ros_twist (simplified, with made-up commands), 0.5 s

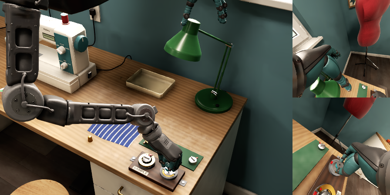R 400 -131 53, 0 -2 -100, 100 2 0, 11, tips 15 28 124, 15 64 125, 6 44 65, -10 43 58. L 393 49 514, 18 -21 -96, -76 -65 0, 96, tips 15 12 123, 21 -106 124, 4 -106 125, -13 -107 122. Base. Camera 716 -788 917, -42 67 -62, 85 53 0

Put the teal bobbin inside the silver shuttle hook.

right_twist: {linear: {x: 0.000, y: -0.001, z: -0.019}, angular: {x: 0.00, y: 0.01, z: 0.00}}
right_gripper: {position: 0.000}
right_thumb: {thumb_x: 0.000, thumb_y: 0.000, thumb_z: 0.000}
right_index: {index_x: 0.000, index_y: 0.000, index_z: 0.000}
right_middle: {middle_x: 0.000, middle_y: 0.000, middle_z: 0.000}
right_ring: {ring_x: 0.000, ring_y: 0.000, ring_z: 0.000}
left_twist: {linear: {x: 0.000, y: 0.000, z: 0.000}, angular: {x: 0.00, y: 0.00, z: 0.00}}
left_gripper: {position: 0.096}
left_thumb: {thumb_x: 0.000, thumb_y: 0.000, thumb_z: 0.000}
left_index: {index_x: 0.000, index_y: 0.000, index_z: 0.000}
left_middle: {middle_x: 0.000, middle_y: 0.000, middle_z: 0.000}
left_ring: {ring_x: 0.000, ring_y: 0.000, ring_z: 0.000}
cmd_vel: {linear: {x: 0.000, y: 0.000}, angular: {z: 0.000}}
